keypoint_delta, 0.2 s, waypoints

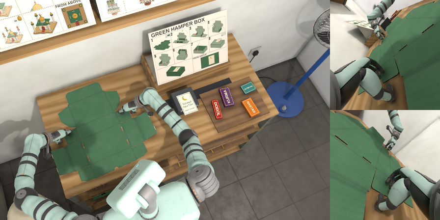R -109 1602 659, -17 99 -3, -97 -17 -17, 19, tips 14 17 91, 14 62 92, 5 36 62. L -414 1603 515, 13 99 11, -73 17 -66, 20, tips 13 -16 90, 14 -61 91, 5 -36 62. Base. Camera 1604, 5 92 39, 100 -6 0

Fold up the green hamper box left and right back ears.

R495502498503500500495499499t499499501i500500500m500500499 L512501505497501497504499503t500501501i500500500m500500499
